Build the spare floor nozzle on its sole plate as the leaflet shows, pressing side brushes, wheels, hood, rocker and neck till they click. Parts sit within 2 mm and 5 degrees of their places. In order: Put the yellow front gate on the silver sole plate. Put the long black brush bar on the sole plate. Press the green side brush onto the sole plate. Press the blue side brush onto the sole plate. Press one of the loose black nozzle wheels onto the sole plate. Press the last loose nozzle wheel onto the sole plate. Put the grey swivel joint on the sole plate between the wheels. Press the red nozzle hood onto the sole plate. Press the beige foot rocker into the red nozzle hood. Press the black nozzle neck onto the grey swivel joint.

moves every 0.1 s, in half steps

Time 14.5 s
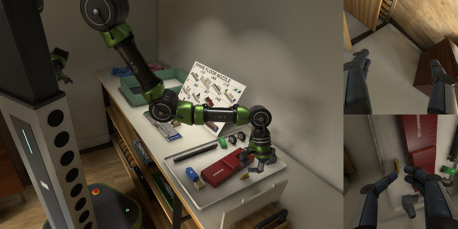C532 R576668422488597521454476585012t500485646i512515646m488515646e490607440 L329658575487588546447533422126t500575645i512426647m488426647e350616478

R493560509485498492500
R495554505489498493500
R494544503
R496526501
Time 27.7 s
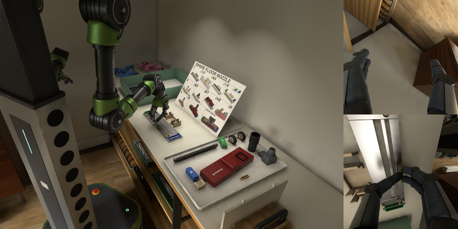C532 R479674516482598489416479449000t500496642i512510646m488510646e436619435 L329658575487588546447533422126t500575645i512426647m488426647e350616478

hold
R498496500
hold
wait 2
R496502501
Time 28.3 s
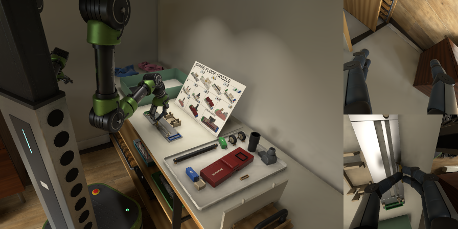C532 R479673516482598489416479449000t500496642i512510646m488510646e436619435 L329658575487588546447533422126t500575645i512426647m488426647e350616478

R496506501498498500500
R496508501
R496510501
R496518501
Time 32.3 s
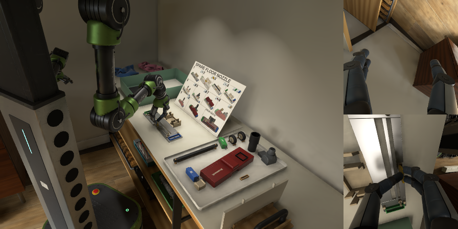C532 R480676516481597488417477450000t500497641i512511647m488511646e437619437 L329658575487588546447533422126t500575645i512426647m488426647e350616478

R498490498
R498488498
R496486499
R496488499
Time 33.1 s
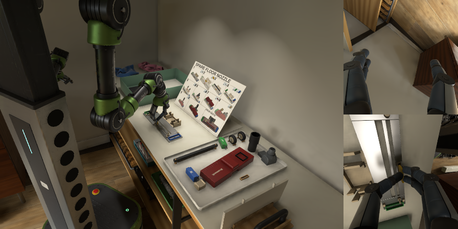C532 R480673516481597488417477450000t500497642i512511647m488511647e437619436 L329658575487588546447533422126t500575645i512426647m488426647e350616478

R495504505493500511500
R497506504493500511500
R496508503
R498516500
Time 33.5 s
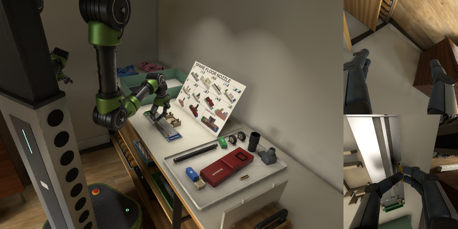C532 R479675517476596485418471450000t500497642i512511647m488511647e438619440 L329658575487588546447533422126t500575645i512426647m488426647e350616478

R496524499
R498520498
hold
hold
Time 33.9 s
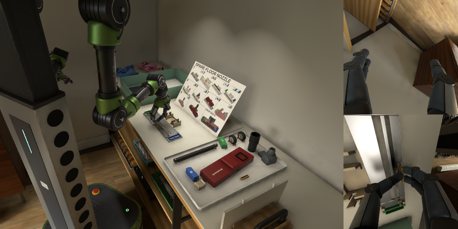C532 R479676517475596485418471450000t500497641i512511647m488511646e438619440 L329658575487588546447533422126t500575645i512426647m488426647e350616478

R496512501
hold
hold
R496504499
R496498499
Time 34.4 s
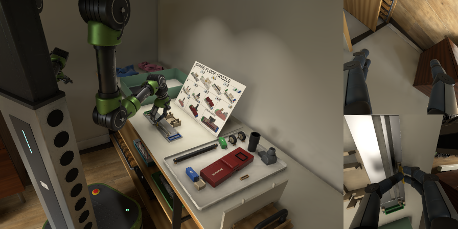C532 R479676517475596485418471450000t500497641i512511647m488511647e438619440 L329658575487588546447533422126t500575645i512426647m488426647e350616478

R496490501
R496484501
R496482499
R498484498500500500500
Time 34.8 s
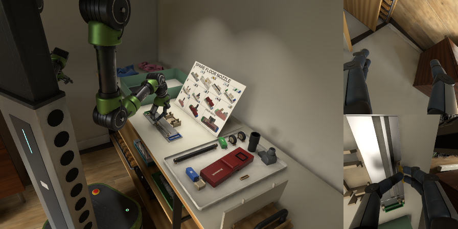C532 R479674517476596485418471450000t500497642i512511647m488511647e438620440 L329658575487588546447533422126t500575645i512426647m488426647e350616478

R498490498
R498492500
hold
hold
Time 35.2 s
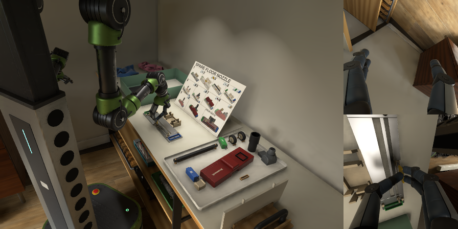C532 R479673517475596485418471450000t500497642i512511647m488511647e438619440 L329658575487588546447533422126t500575645i512426647m488426647e350616478

hold
hold
R503502492498500502500
R506504487495502505500
R506506487
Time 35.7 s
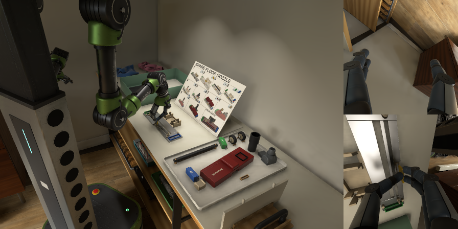C532 R480673516474595484418469451000t500497642i512511647m488511647e438619440 L329658575487588546447533422126t500575645i512426647m488426647e350616478

hold
R500506498
R498510500
R498520500
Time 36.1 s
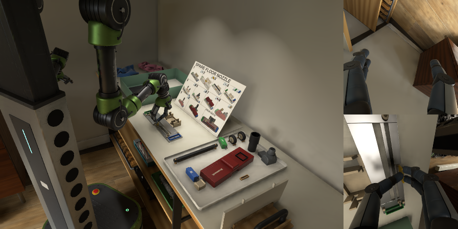C532 R480674515473595483418468452000t500497642i512511647m488511647e438620441 L329658575487588546447533422126t500575645i512426647m488426647e350616478

R498526498
R498520498
hold
R497514496
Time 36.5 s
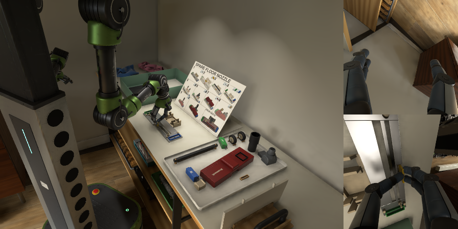C532 R480676516473595483418468452000t500498641i512512647m488511647e439619441 L329658575487588546447533422126t500575645i512426647m488426647e350616478

Rt500522486m500472485
hold
hold
R497504494
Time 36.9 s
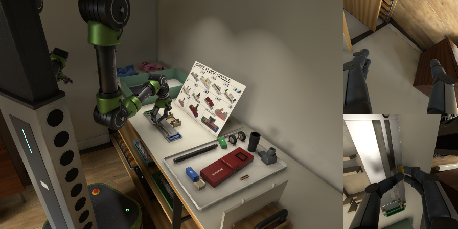C532 R480676516473595483418468452000t500498641i512512647m488511647e439620441 L329658575487588546447533422126t500575645i512426647m488426647e350616478

R497498494
R497492496
R497486496
R498484498
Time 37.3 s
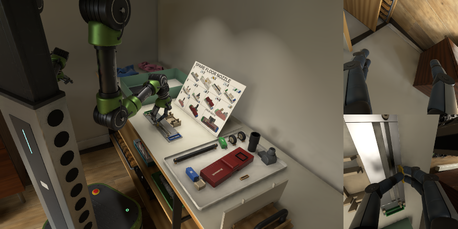C532 R480675515473595483418468452000t500498641i512512647m488511647e438620441 L329658575487588546447533422126t500575645i512426647m488426647e350616478

R498484498
R498488498
R498492500
hold
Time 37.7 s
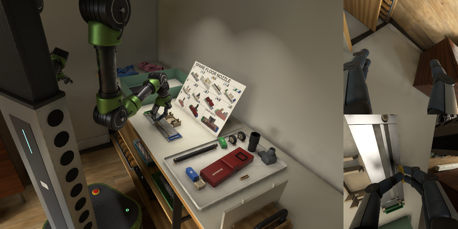C532 R480673515473595483418468452000t500498641i512512647m488511647e438620441 L329658575487588546447533422126t500575645i512426647m488426647e350616478

hold
hold
R496502503499498504500
R497506504497498508500i500472485
R497508506
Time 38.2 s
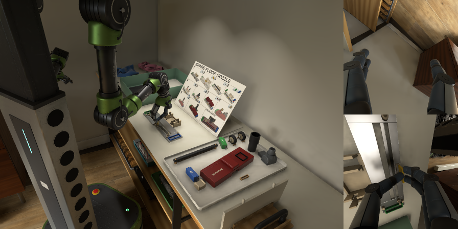C532 R480674516471594482419466452000t500498641i512512647m488511647e439620442 L329658575487588546447533422126t500575645i512426647m488426647e350616478

R497510504
hold
R496504501
hold
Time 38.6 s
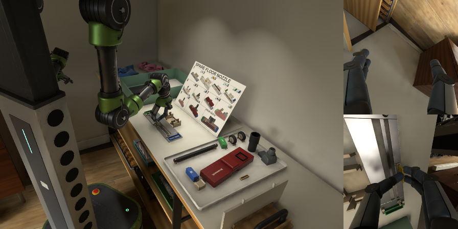C532 R480675516470593481420464452000t500498641i512512647m488511647e440620443 L329658575487588546447533422126t500575645i512426647m488426647e350616478

hold
hold
R500500498506500503500
R499502496511500507500
R499502494511500507500
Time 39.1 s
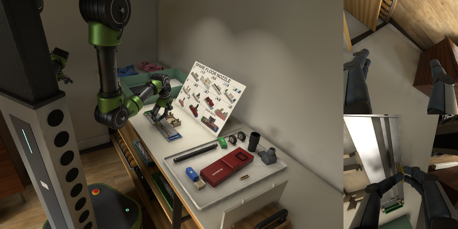C532 R480675516468593485421464450000t500498641i512512647m488511647e439620442 L329658575487588546447533422126t500575645i512426647m488426647e350616478

R499502496
R499502496504500501500t500521487m500471484
R500502498
R498504500500500500500
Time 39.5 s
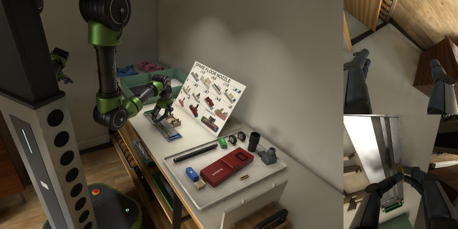C532 R480676516466593487421464449000t500498641i512512647m488511647e438620441 L329658575487588546447533422126t500575645i512426647m488426647e350616478

R498506500496500499500
R496510503491500495500
R496514503489500491500
hold
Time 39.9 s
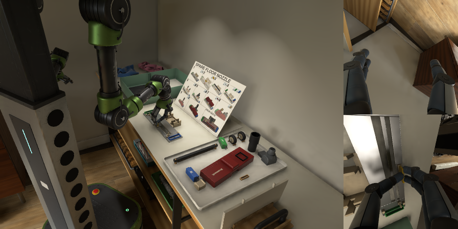C532 R480678516469593483420464451000t500498641i512512647m488511647e439620442 L329658575487588546447533422126t500575645i512426647m488426647e350616478

R496506501
hold
hold
hold
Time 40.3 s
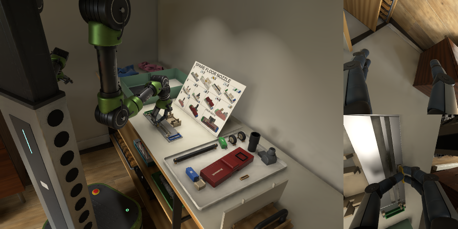C532 R480678516470594482420465451000t500498641i512512647m488511647e439620443 L329658575487588546447533422126t500575645i512426647m488426647e350616478

R498498500t500511494i500485493m500485493
Rt500499500i500499500m500499500
R498496500498500500500t500499500i500501500m500501500
R498496498t500498500i500503500m500502500
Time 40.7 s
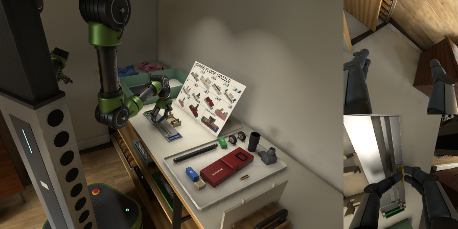C532 R480678516470593481420464452001t500496642i512514648m488513648e440620443 L329658575487588546447533422126t500575645i512426647m488426647e350616478

R498490498t500497500i500503499m500503499
R498480498t500490501i500507499m500507499
R503464494502504500500t500484503i500507499m500508499
R510450487502510498500t500487503i500505500m500506500
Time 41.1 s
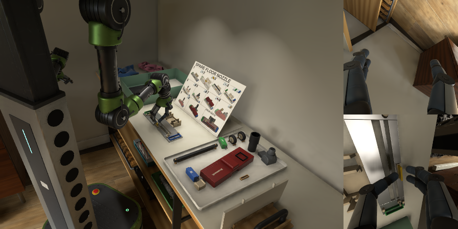C532 R481674516469593482420464452019t500484644i512520647m488520647e440620443 L329658575487588546447533422126t500575645i512426647m488426647e350616478

R525444473501522496500m500502500
R541446458501534494500t500497501
R560460438503552492500t500498501
R579476423503566490500
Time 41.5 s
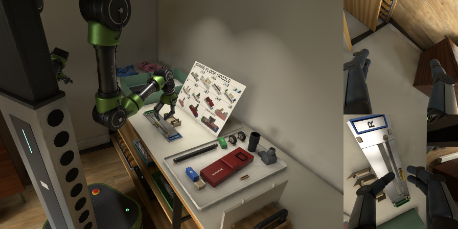C532 R488666509469595490410468470025t500479645i512521647m488521647e437620441 L329658575487588546447533422126t500575645i512426647m488426647e350616478

R593488407502578488500
R604494398500586486500
R609498393498590484500
R611500393496594484500
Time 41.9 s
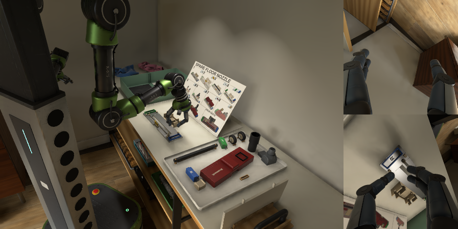C532 R505665493475597505405474516026t500478646i512521647m488521647e433619442 L329658575487588546447533422126t500575645i512426647m488426647e350616478

R611500391494594483500
R611500393492592485500
R604498398490588485500
R597498407488582487500
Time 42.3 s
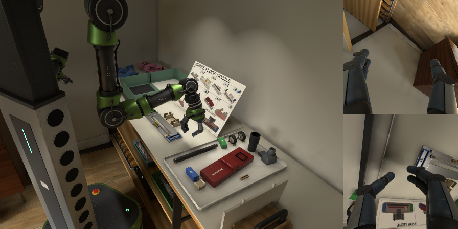C532 R524665476487598511424482562026t500478646i512521647m488521647e437620447 L329658575487588546447533422126t500575645i512426647m488426647e350616478

R584500418489572489500
R572502430491560491500
R556506446491546495500
R541508460494534497500
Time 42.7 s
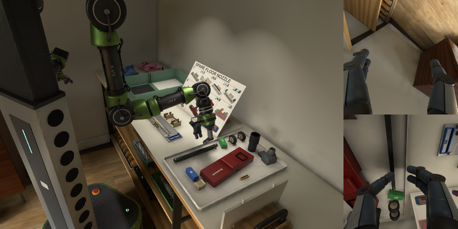C532 R536666465494599510448488585026t500478646i512521647m488521647e446620450 L329658575487588546447533422126t500575645i512426647m488426647e350616478

R525510475496522497500
R512510486
R503508494498506498500
R500506498
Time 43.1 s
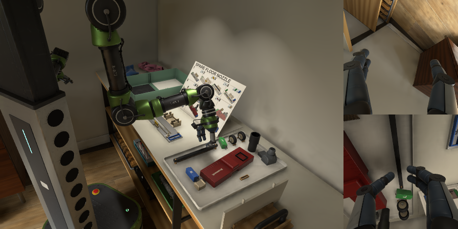C532 R538668462496600509455490589026t500478646i512521647m488521647e449620451 L329658575487588546447533422126t500575645i512426647m488426647e350616478

hold
hold
hold
R496524499500496500500
R494546497
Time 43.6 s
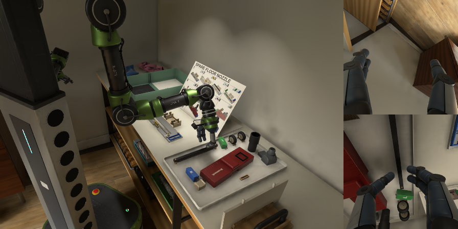C532 R538669462496600508454491588026t500478646i512521647m488521647e449620451 L329658575487588546447533422126t500575645i512426647m488426647e350616478

R494558497500496500500
R496552497
R496532499
R496516499
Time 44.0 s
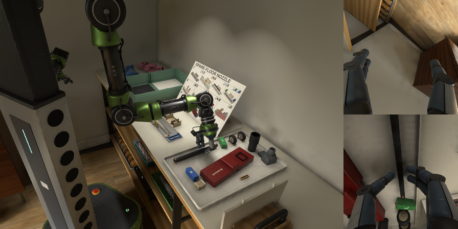C532 R538678462495600508453490588026t500478646i512521647m488521647e448620451 L329658575487588546447533422126t500575645i512426647m488426647e350616478

hold
hold
hold
Rt500504500i500495500m500496500
R498498500t500505500i500494500m500495500
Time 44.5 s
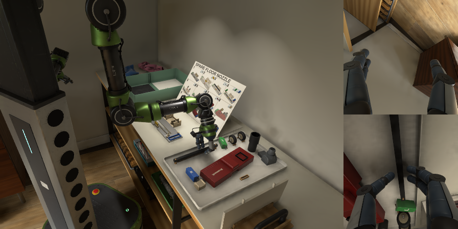C532 R538678462495600508453491588026t500478646i512521647m488521647e448620451 L329658575487588546447533422126t500575645i512426647m488426647e350616478

Rt500505500i500494500m500495500
R500498500t500505500i500494500m500495500
Rt500505500i500494500m500495500
Rt500505500i500494500m500495500
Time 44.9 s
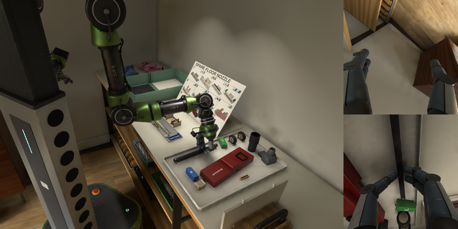C532 R538678462495600508453491588011t500485646i512513647m488514647e448620451 L329658575487588546447533422126t500575645i512426647m488426647e350616478

Rt500503500i500497500m500495500
Ri500498499m500499500
Rt500513494i500489495m500490496
Rt500525486i500479490m500481491
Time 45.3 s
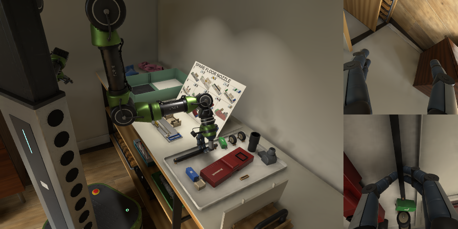C532 R538678462495600508453491588007t500487645i512511647m488512647e448620451 L329658575487588546447533422126t500575645i512426647m488426647e350616478

Rt500532479i500473485m500475486
R496492501t500530481
R496484501t500529482
R496466501m500475487
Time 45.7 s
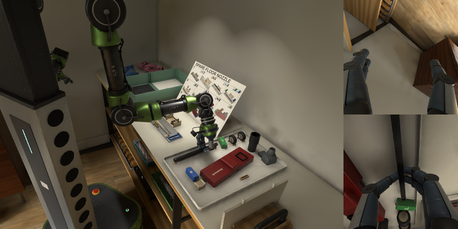C532 R538677462495600508453491588005t500489644i512511647m488511646e448620451 L329658575487588546447533422126t500575645i512426647m488426647e350616478

R496452503500498500500
R489448509500492500500
R478452519500486500500
R461466537500474500500
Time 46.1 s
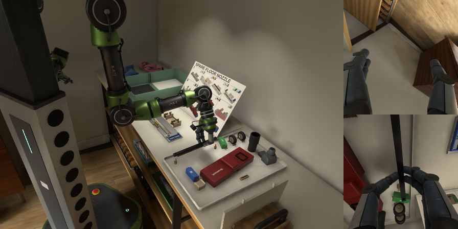C532 R536669464495600508449491585005t500489644i512511647m488511646e447620450 L329658575487588546447533422126t500575645i512426647m488426647e350616478

R442478554500460500500
R423490577502444500500
R406494595502432500500
R393498611502422500500
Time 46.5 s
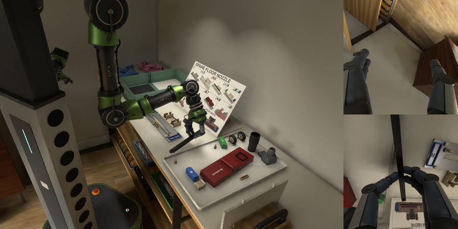C532 R524667477493600506425491565005t500489644i512511647m488511646e438620447 L329658575487588546447533422126t500575645i512426647m488426647e350616478

R382498618500414500500
R379498623502410500500
R375498625502410502500
R375500625502410502500
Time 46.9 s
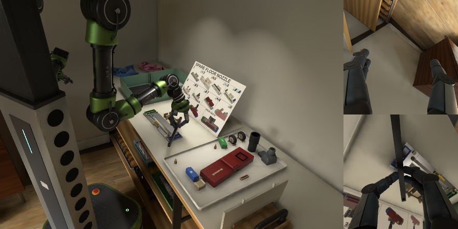C532 R504667497491600501403491521005t500489644i512511647m488511646e432619439 L329658575487588546447533422126t500575645i512426647m488426647e350616478

R377500623502412502500
R384500616502416502500
R393500607502422502500t500528483m500475486
R407500593502432502500
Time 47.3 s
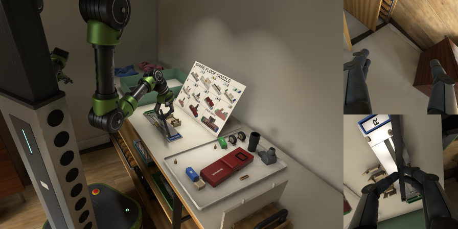C532 R486667516492600497404491474005t500489644i512511647m488511646e436619435 L329658575487588546447533422126t500575645i512426647m488426647e350616478

R422500579502444502500
R439502560502456502500
R454504546502468502500
R469510528500480502500
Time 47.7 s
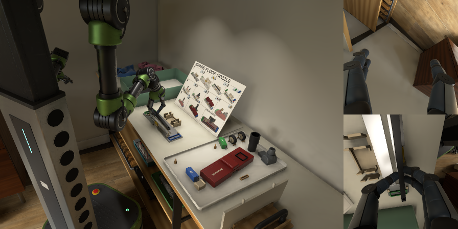C532 R477668526492600495413491451005t500489644i512511647m488511646e439619437 L329658575487588546447533422126t500575645i512426647m488426647e350616478

R482512516500490502500
R491514507
R496514503
R498514500
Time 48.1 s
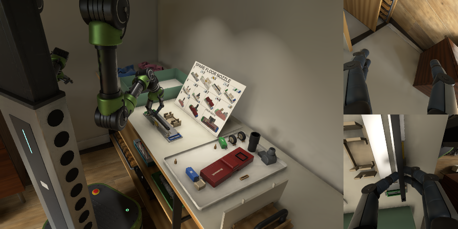C532 R475670527491599495415490449005t500489644i512511647m488511646e440619438 L329658575487588546447533422126t500575645i512426647m488426647e350616478

R498510498
hold
hold
hold
R499508496499500504500
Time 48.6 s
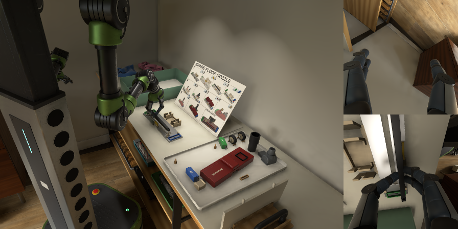C532 R475671527491599495415490449005t500489644i512511647m488511646e440619438 L329658575487588546447533422126t500575645i512426647m488426647e350616478

R501514494497500508500
R503520494497500508500
R501522496
R500522498
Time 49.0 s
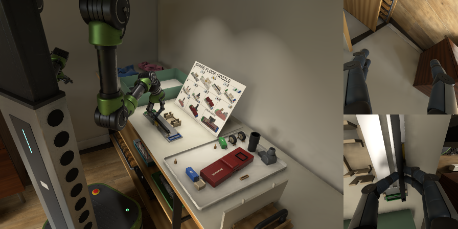C532 R476674526487599494415486449005t500489644i512511647m488511646e440619439 L329658575487588546447533422126t500575645i512426647m488426647e350616478

R498524498
R498526498
R498526498t500527484i500472485m500474486
R498518498
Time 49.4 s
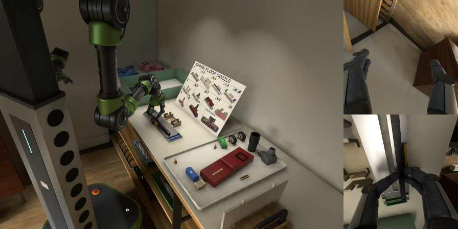C532 R476679526487599494415485449005t500489644i512511647m488511646e440619439 L329658575487588546447533422126t500575645i512426647m488426647e350616478

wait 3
R498502500t500521489i500479490m500480490
R498500500t500507497i500492497m500493497
Rt500499500i500501500m500501500
R498498498t500498500i500502500m500502500
R498492498t500497500i500503500m500503500
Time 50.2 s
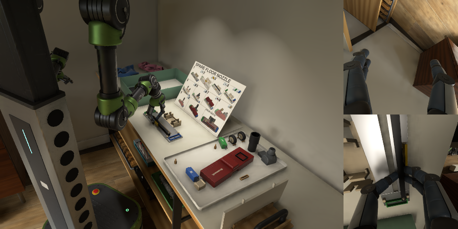C532 R476679526487599494415486449009t500487644i512514647m488514647e440619439 L329658575487588546447533422126t500575645i512426647m488426647e350616478

R498482498t500496500i500503500m500503500
R503466496500504500500t500494501i500505500m500504500
R511450491500510500500t500496501
R528442482500520498500i500502500
